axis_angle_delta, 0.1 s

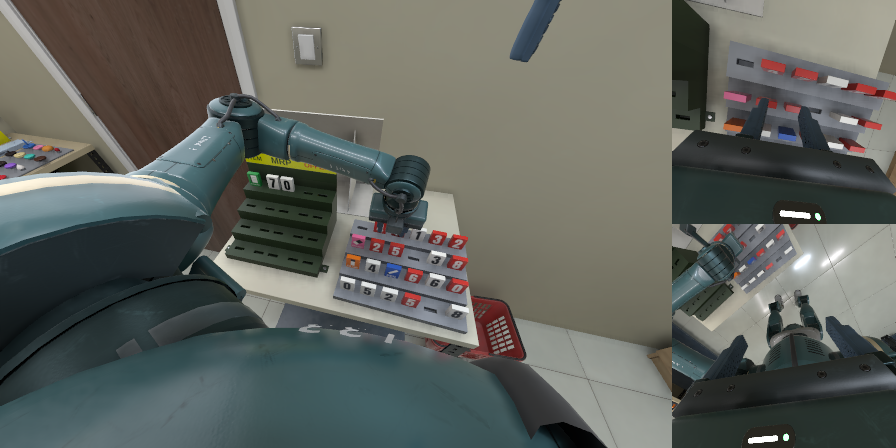R 288 -4 539, 0 0 -100, 0 -100 0, 110. L 472 159 140, 31 11 -95, 36 -93 1, 43. Base. Head 37 47. Camera 93 47 558, 55 41 -73, 60 -80 0

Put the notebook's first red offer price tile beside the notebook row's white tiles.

right position: 0.0 0.0 0.0
left position: 0.2 -2.3 -1.2; rotation: -0.85 -0.11 -0.52 0.5
base: 0.0 0.0 0.0
head: -0.1 -0.1
